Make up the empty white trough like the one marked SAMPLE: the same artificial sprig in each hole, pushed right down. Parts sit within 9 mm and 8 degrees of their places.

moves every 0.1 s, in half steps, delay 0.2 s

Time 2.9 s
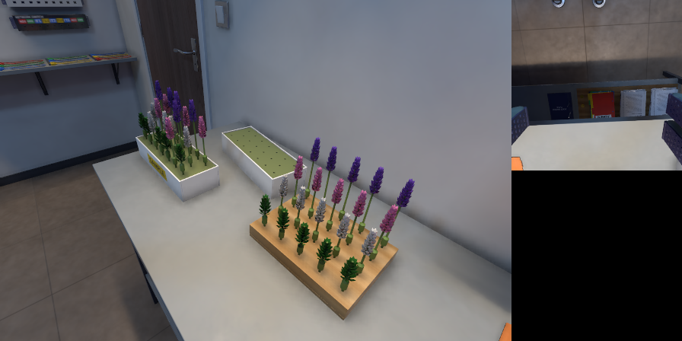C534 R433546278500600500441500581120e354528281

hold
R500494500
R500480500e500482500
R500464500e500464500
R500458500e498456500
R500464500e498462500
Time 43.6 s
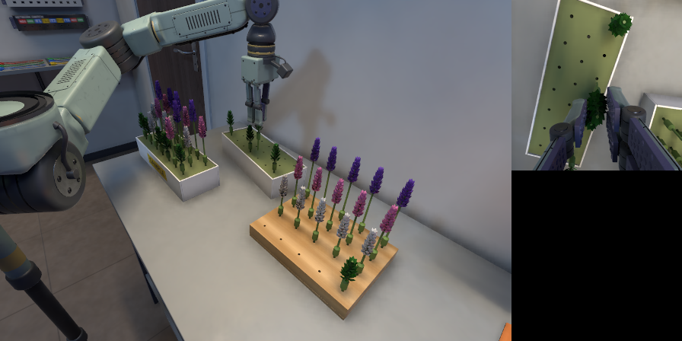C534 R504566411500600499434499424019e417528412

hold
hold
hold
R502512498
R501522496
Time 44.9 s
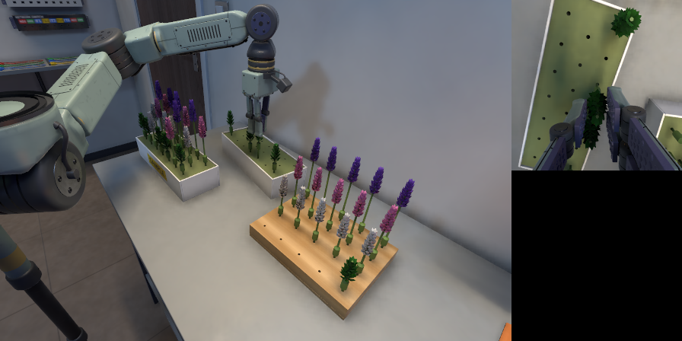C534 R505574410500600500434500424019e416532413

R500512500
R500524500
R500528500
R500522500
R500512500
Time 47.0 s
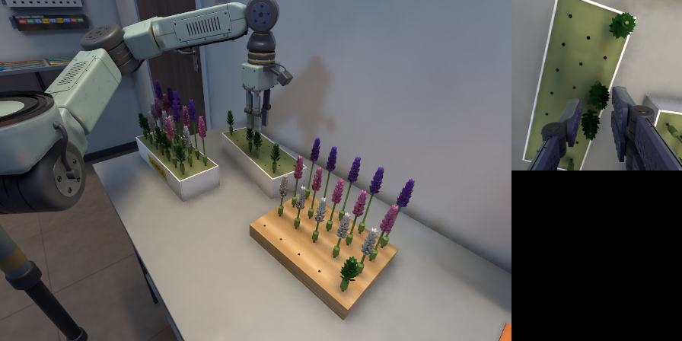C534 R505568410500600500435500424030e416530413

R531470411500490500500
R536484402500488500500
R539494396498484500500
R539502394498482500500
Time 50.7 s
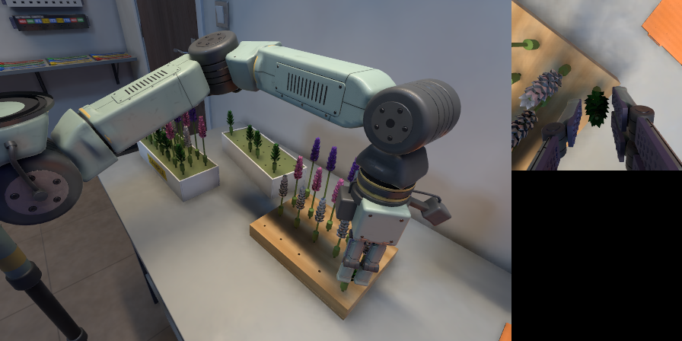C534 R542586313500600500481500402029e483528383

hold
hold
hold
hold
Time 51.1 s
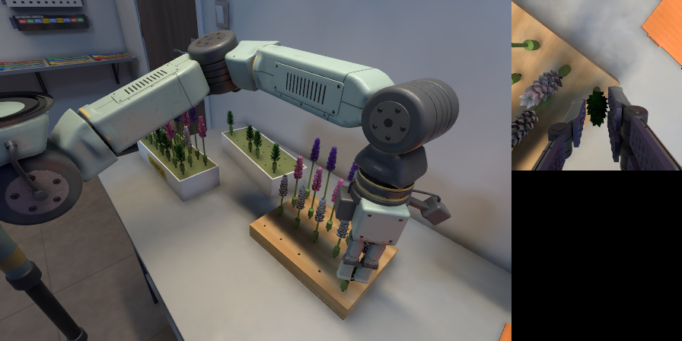C534 R542586313501600500481500402021e483528383

R500488500
R500472500
R500456500
R498448500
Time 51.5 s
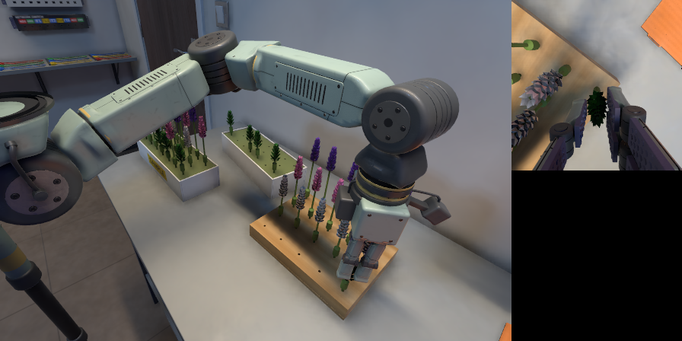C534 R542586313500600500481500402019e483528383

R493442505500502502500
R484440515
R469442534500504500500
R455448555500508500500
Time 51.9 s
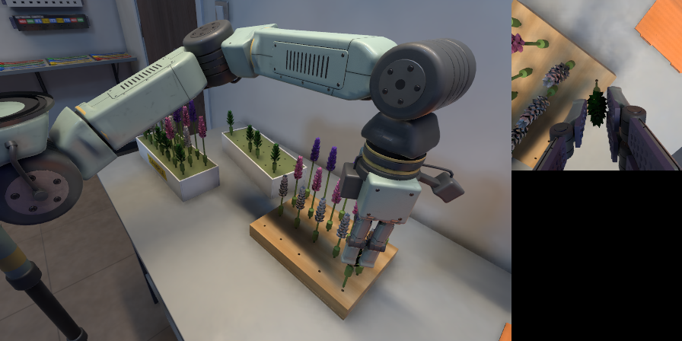C534 R541575314500600500480500402019e482523382

R442460575500510500500
R438472586500510502500
R435482592500510502500e422514566
R437488594500512502500
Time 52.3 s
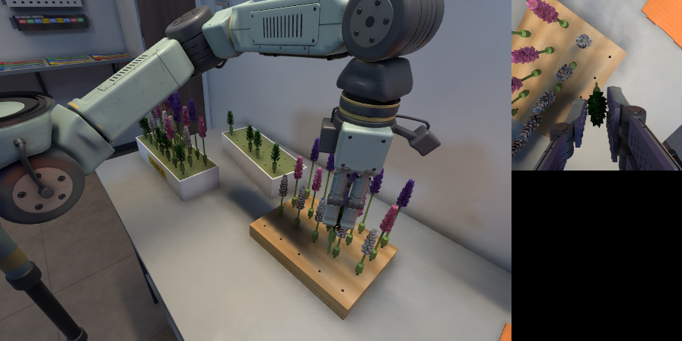C534 R534566322501600500477500403019e471519389

R439494596500514502500
R441496595500514502500
R444498597500514502500
R446500599500514502500e409516536
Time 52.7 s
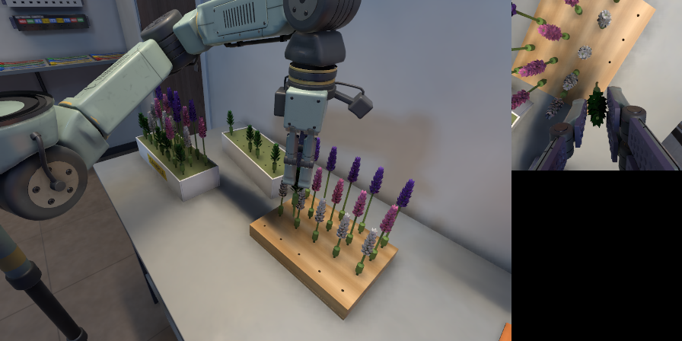C534 R519562343501600500468500405019e454522402

R451502602500514502500e403504527
R453502604500514502500e406506520
R457502605500514502500e407498512
R460504608502514500500e414504509
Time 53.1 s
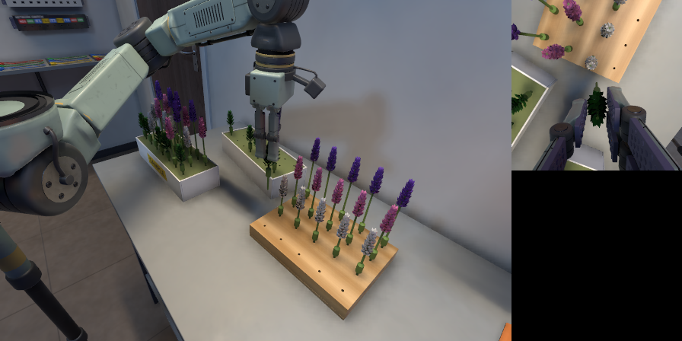C534 R508561363500600500459500409019e435526410

R461502606502514500500e419498502
R463506606502514500500e429500498
R466506609502514502500e439506498
R468506607500514500500e449504497
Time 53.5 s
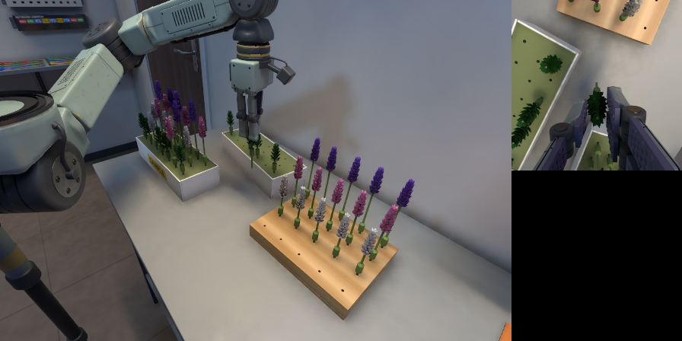C534 R499562384500600499450500414019e417527412

R472506606500512500500e454492492
R474506608502512500500
R478508609502510500500
R485510610502510500500
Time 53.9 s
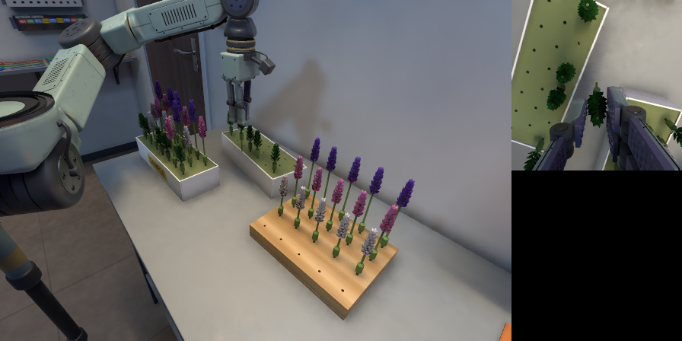C534 R492563407500600499442499419019e405527411

R489510599502508502500e502492498
R494508582502506502500e505480493
R498504557502504500500e506488497
R500504535
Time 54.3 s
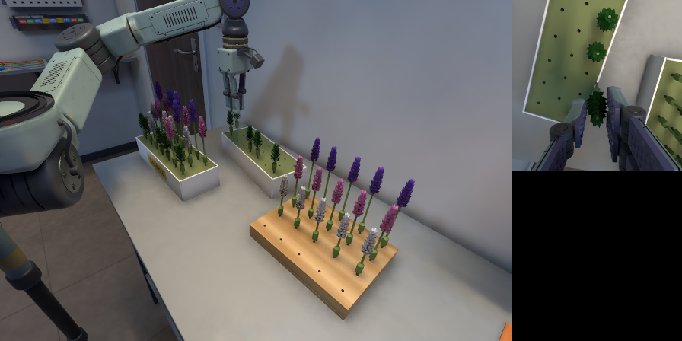C534 R488565429500600499436499423019e403529411

R501502516
hold
R502500500
hold
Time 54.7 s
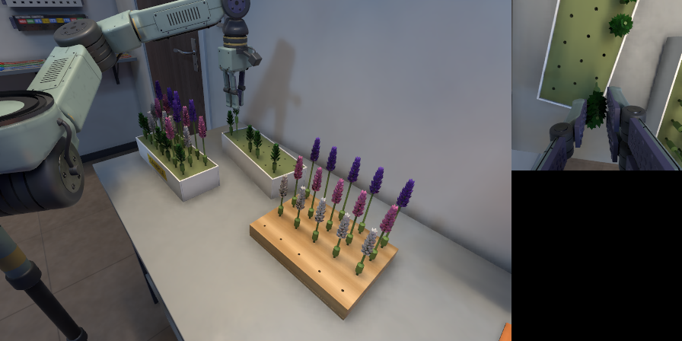C534 R487566438500600500435500424019e404528411

hold
hold
R502512498
R502522498
R502528498
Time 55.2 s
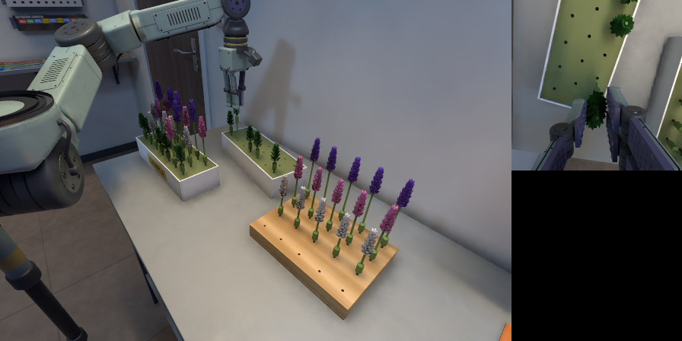C534 R488566438500600500435500424019e404528411

R500524498
R500524498
R500522500
hold
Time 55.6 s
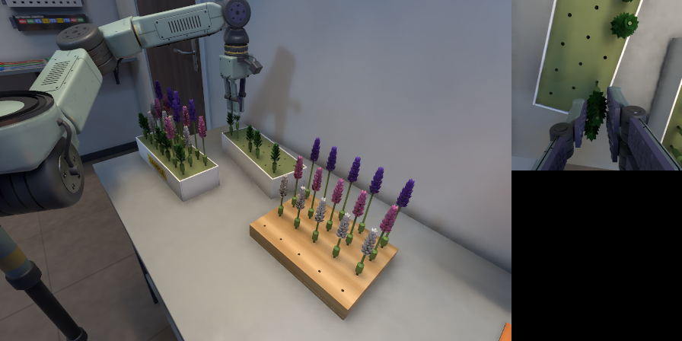C534 R488571437500600500435500424019e404530412

hold
hold
R500500500
hold
R500508500
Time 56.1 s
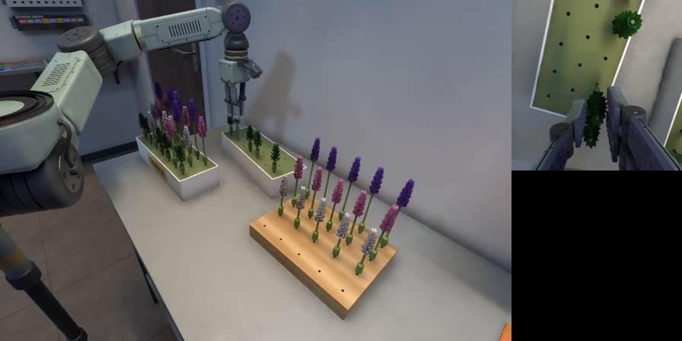C534 R488573437500600500435500424019e403531412

R500518500
R498526500
R500524500
R500516500
R500508500
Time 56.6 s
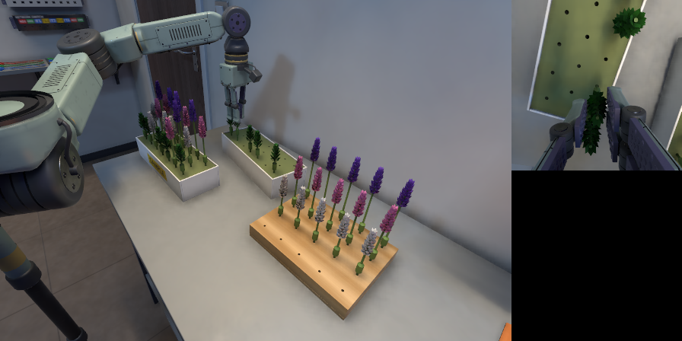C534 R488577437500600500435500424019e403533412

hold
hold
R500504500500500500510
hold
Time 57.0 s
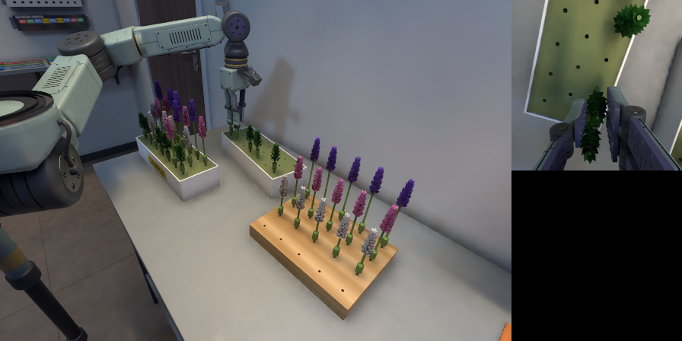C534 R488578437500600500435500424019e402534412

hold
hold
hold
hold
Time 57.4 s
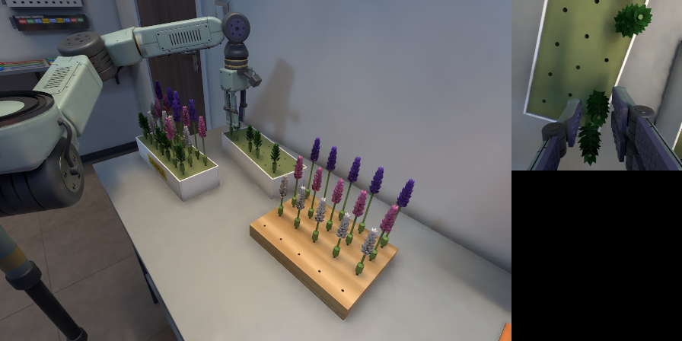C534 R488579437500600500435500424029e402534412

R500492500
R500480500
R500466500
R500452500
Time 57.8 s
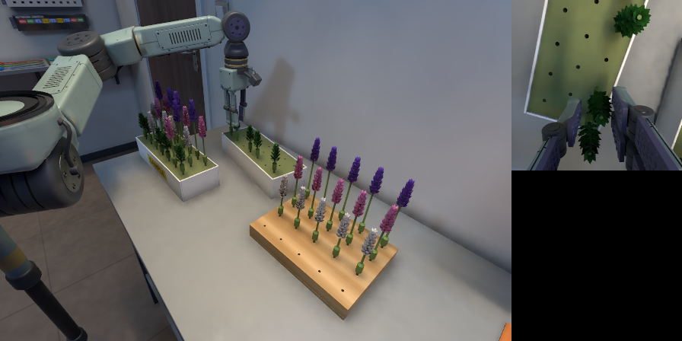C534 R488578437500600500435500424030e402534412

R503442495500498500500
R507440483500492500500
R514444461500484500500
R523452435500476500500
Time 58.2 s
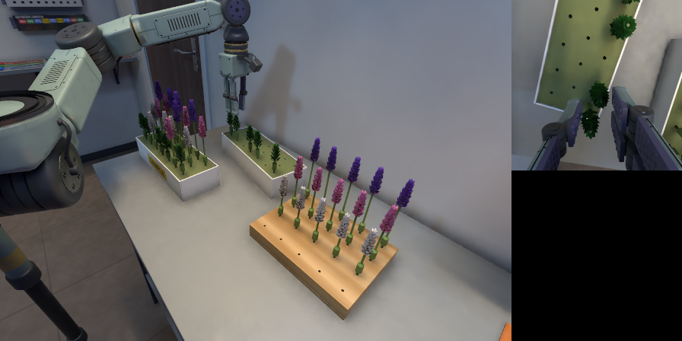C534 R488568436500600500436500424030e404529411

R532466413500470500495
R534482405500464500500
R533494407498462500500
R533498409498462500500
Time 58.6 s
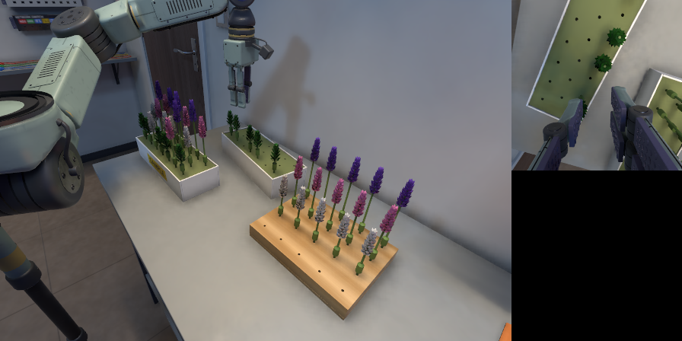C534 R493559422500600500450501413025e406522409

R531502411498462500500e527482493
R530504414500462500500e533498500
R530506416500462500500e535500502
R532508415498462500500e544510507
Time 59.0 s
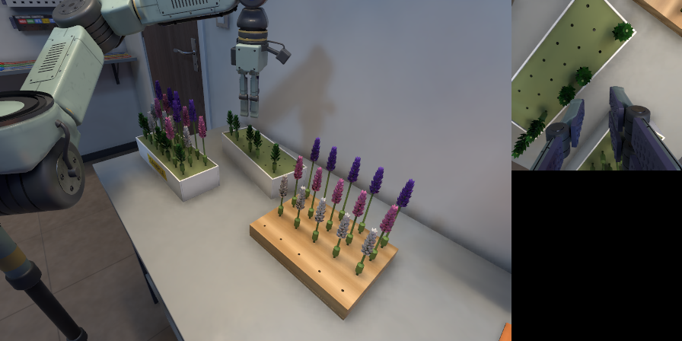C534 R500559403500600500476500403025e411516407

R532508415498462500500e547508504
R533510409498462498500e556514505
R534510405500462498500e558500496
R534512405500464500500e566502495
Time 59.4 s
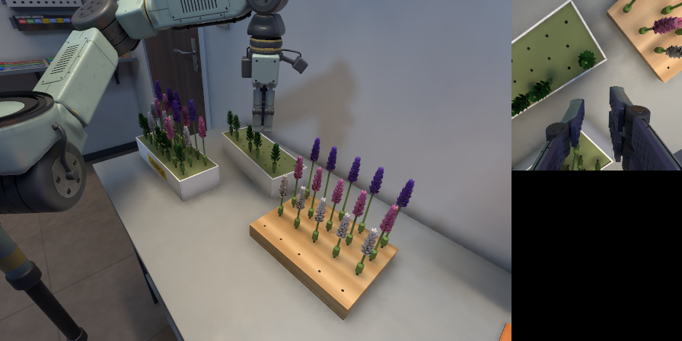C534 R507560386500600500503500400025e420517408

R535512407500468500500e572506492
R532512417498476500500e563502489
R524510439498484500500e545496488
R515506459500490500500e533502492
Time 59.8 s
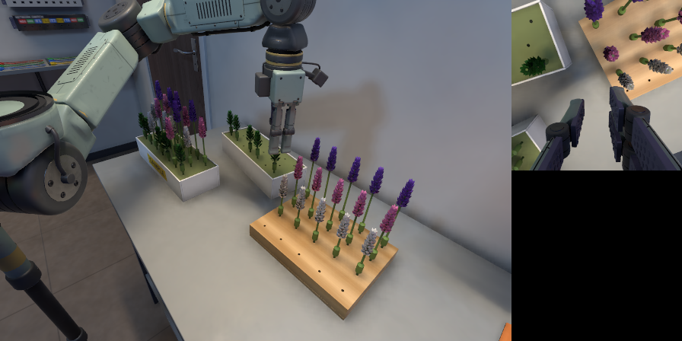C534 R514563366500600501526501404025e433518407

R508502476500494498500e520510499
hold
hold
hold
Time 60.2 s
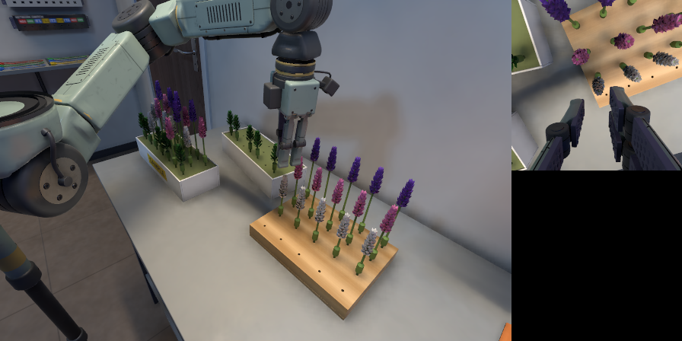C534 R517564359500600500533500406025e441518405

R500508500
R500518500
R500532502
R500544502
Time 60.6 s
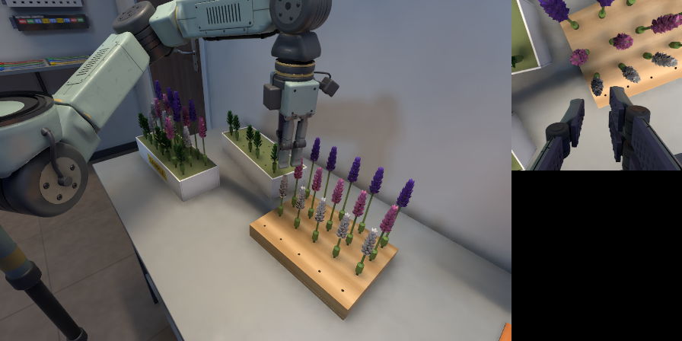C534 R517564359500600500533500406025e441519405

R500552500
R500552500
R500538500
R500524500
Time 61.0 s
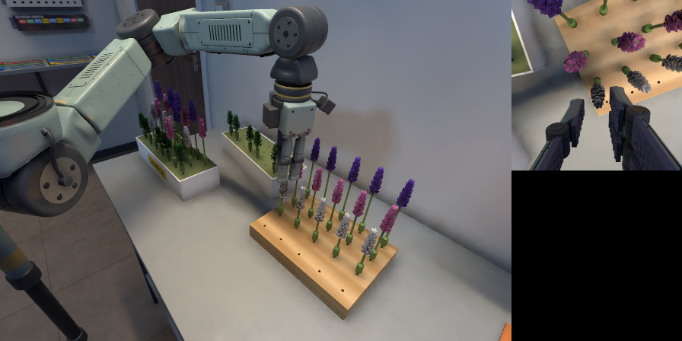C534 R517574359500600500533500406025e441522407

R500510500
hold
hold
R500500500500500500486
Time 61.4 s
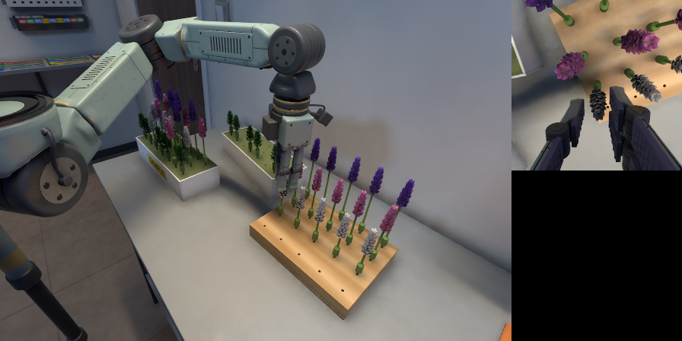C534 R517578359500600500533500406024e441524408

hold
hold
hold
hold
hold
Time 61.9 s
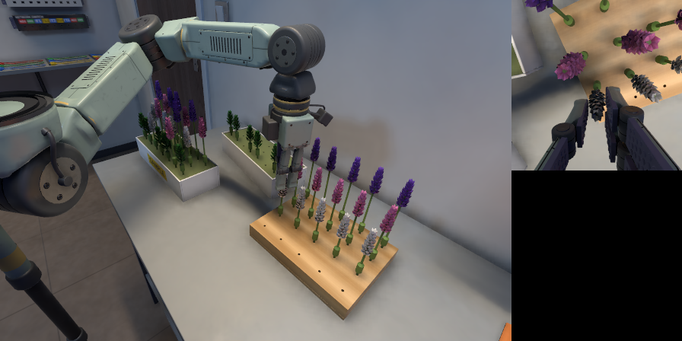C534 R517578359500600500533500406017e441524408

hold
hold
R500486500
R500472500
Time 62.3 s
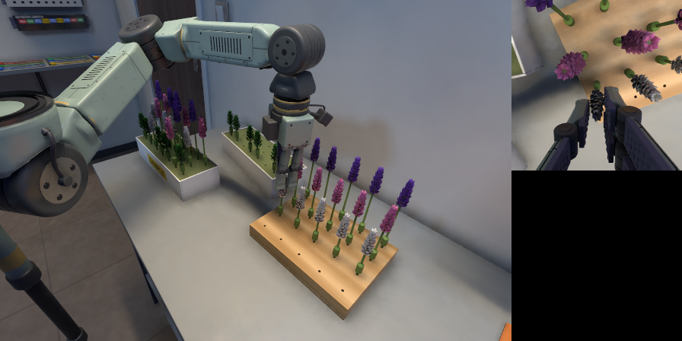C534 R517578359500600500533500406014e441524408

R500458500
R500448502
R502436512
R504430526
